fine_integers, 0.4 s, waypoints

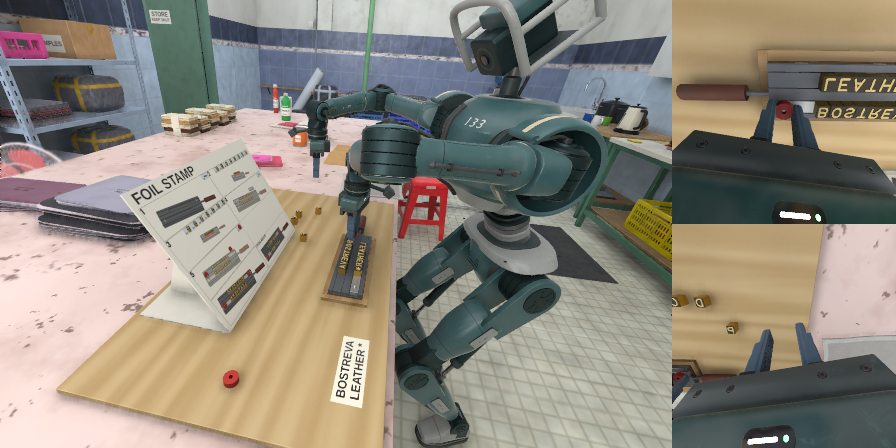R 452 -321 120, 0 0 -100, 0 -100 0, 32. L 351 -18 52, 0 0 -100, 46 89 0, 22. Base. Camera 478 714 480, -9 -87 -48, -100 7 6
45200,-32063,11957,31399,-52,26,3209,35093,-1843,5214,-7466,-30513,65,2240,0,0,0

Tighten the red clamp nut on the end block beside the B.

45205,-32058,11938,31398,-52,20,3209,35231,-1818,5253,-19262,-24948,27,1259,16,6,-2
